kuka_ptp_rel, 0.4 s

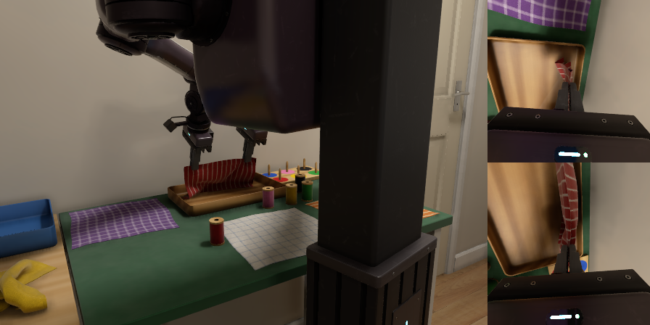R joints 101 60 -123 104 -53 -17 52, 523 -320 888, 33 -7 -94, 92 -19 34, 2. L joints 90 -16 -113 56 -61 -6 63, 561 -144 889, 34 -7 -94, 92 -19 34, 2. Torso joints 759. Base. Camera -371 459 1164, 74 -63 -24, -66 -76 -2

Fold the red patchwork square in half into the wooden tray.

R: PTP_REL {A1 -1.53, A2 1.13, A3 -1.31, A4 2.74, A5 2.02, A6 -2.88, A7 0.60}
R: GRIP(0.0)
L: PTP_REL {A1 -1.20, A2 1.75, A3 -0.46, A4 4.90, A5 0.71, A6 -3.11, A7 2.59}
L: GRIP(0.0)
SET_torso({t1 -1.3})
